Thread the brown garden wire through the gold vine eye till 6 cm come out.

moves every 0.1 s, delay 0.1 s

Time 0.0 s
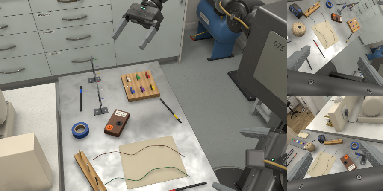C544 R487615427448550430425512565110e542580534 L545613322462568563550458576110e618592246

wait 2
R499501501499501499500
R497503503498502498500
R495505505496503496500
R492507506495505494500e499515504
R490510506493506493500e499516503
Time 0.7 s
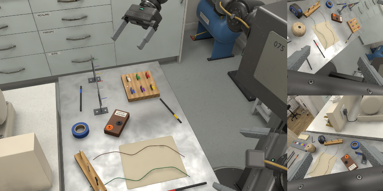C544 R485617428448549430429520567110e541585535 L545613322462568563550458576110e618592246

R490513505492506491500e497523503
R490517504491506489500e494529501
R490521501491507488500e491533500
R490523496490506487500e487535497
R491527490490505485500e484538493 Le501500500
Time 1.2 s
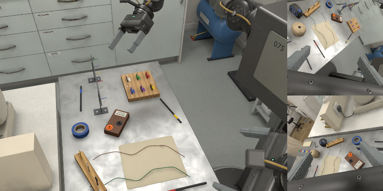C544 R480625429449548429441541570110e539597536 L545613322462568563550459576110e618592246

R493529483490504484500e479538487
R496529474491502483500e475537483
R499531466492501482500e471535477
R502531459494499482500e467530471
R506530452496497482500e464526465
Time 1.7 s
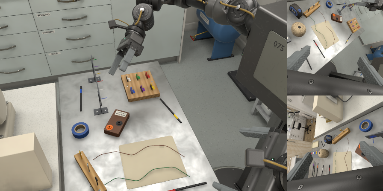C544 R478640417461550423462568563110e528616529 L545613322462568563550459576110e618592246

R510528448499495483500e461519458
R514526445502494485500e460510454
R518524445505493487500e461502452
R520522448508493489500e462492448
R520521452511493492500e464483444
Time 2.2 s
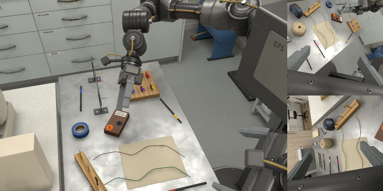C544 R485654389485560421476575562110e508624506 L545613322462568562550459576110e618592246

R518521459513494495500e469477444
R515519466515495498500e473468443
R510517474517496501500e478462445
R503514483518498504500e484458447
R496510491518500506500e491454450
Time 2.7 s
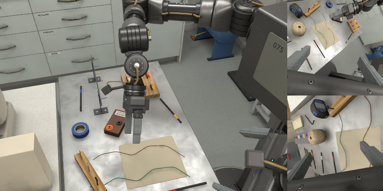C544 R492665370495579439472558577110e493611477 L545613322462568563550458576110e618592246

R490508498518502508500e496453453
R483503503518503510500e500456458
R478496507516504512500e504456462
R476494510515505512500e508457465
R474490512513505512500e511459469
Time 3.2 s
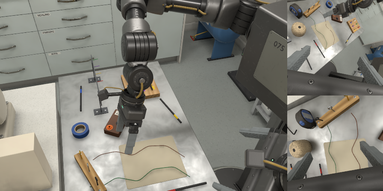C544 R484667371477591466470526592110e492588454 L545613322462568563550458576110e618592246

R474486512511505512500e512464474
R476484512510505512500e511471479
R479485511508505510500e510477482
R483487510506504508500e509481487
R487489507504503506500e508485490
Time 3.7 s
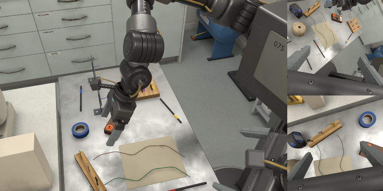C544 R472660376457589485475504597110e497571441 L545613322462568563550458576110e618592246

R492492505503502504500
R496496502
hold
hold
hold
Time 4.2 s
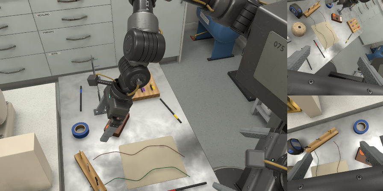C544 R469657378453587489477500597110e500567439 L545613322462568563550458576110e618592246

R502505500500502498474
R505510501500504495460
R507517501500506490460
R508522501500508487460
R509525501500510485460
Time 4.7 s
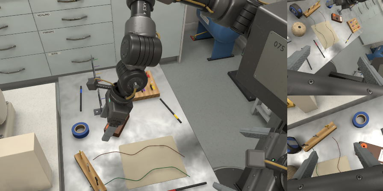C544 R471662378461592492484502599076e499569438 L545613322462568563550458576110e618592246

R510525501501511484460
R511526501501511484463
R511527501501510485500
R511529502500510485500
R510532502500510486500e495524494
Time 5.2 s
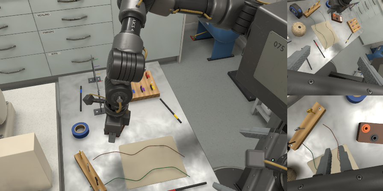C544 R477678379490599499506501600017e495583434 L545613322462568563550458576110e618592246

R506533501500507490500
R504532500500503495500
R502526500500501498500
R501517500
R500509500
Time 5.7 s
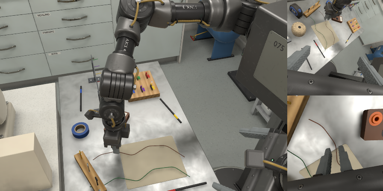C544 R479692379500600500512500599017e493592432 L545614322462568563550458576110e618592246

hold
hold
hold
R500501500
R500503500500501500500
R500505500
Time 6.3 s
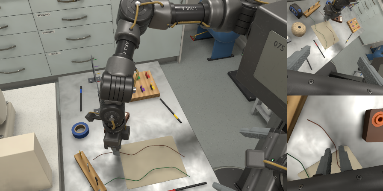C544 R479693379500600500513500599017e493594431 L545613322462568563550458576110e618592246

R500505500
R500505500
R500505500
R500505500
R500500500
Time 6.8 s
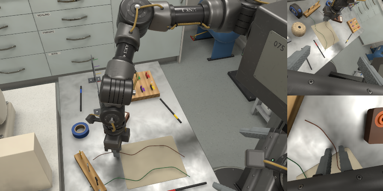C544 R479696379500600500513500599017e493596431 L545613322462568563550458576110e618592246

hold
hold
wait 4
R500500501500500500497
hold
hold
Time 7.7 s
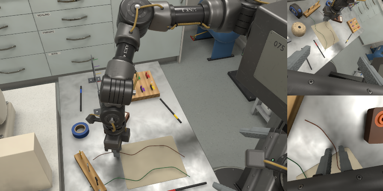C544 R479696379500600500513500599017e493596431 L545613322462568563550458576110e618592246

R500500500500500500497
R500500500500500500497
R500500500500500500497
R500500500500500500497
hold
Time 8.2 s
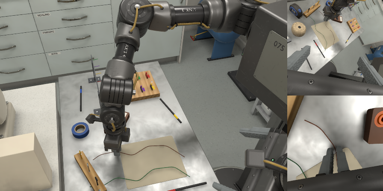C544 R479696379500600500513500599007e493596431 L545613322462568563550458576110e618592246

R500500500500500500497
hold
hold
hold
R500494500
R500487500
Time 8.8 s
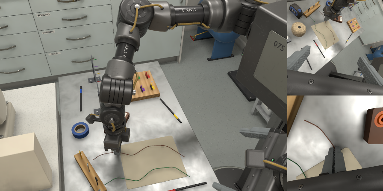C544 R479696379500600500513500599002e493596431 L545613322462568563550458576110e618592246

R500474500
R500463500
R498456498501503504500
R497457498503506508500
R496466496504508511500
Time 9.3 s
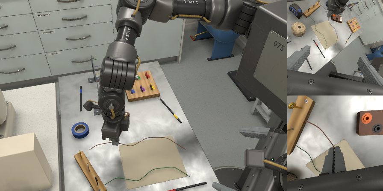C544 R478679379496600501516500599002e494586433 L545613322462568563550458576110e618592246

R494475494504510512500
R494483493504511513500e511483478
R494485494505511514500e514482474
R494486495505511514500e516482471
R494487495505510513500e516487471
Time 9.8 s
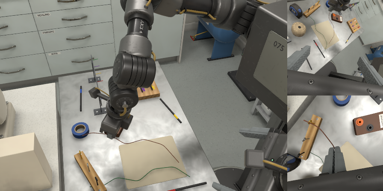C544 R475667376474596511534499594002e500576424 L545614322462568563550458576110e618592246

R495489496504508511500e513491476
R497493497502506508500e511493482
R498496499501503504500
hold
hold
